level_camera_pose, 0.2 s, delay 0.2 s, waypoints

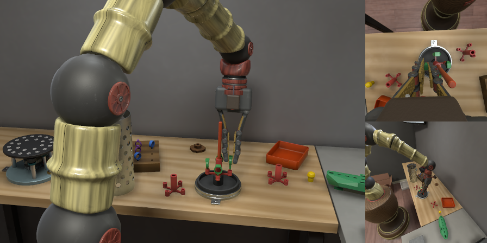R 126 503 991, -3 98 -22, -99 0 15, 9. Base. Camera 606, 0 38 92, 100 0 0
R531626498497598478401500515009 B500500500

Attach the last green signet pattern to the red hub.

R531627498497598478401500514006 B501500500
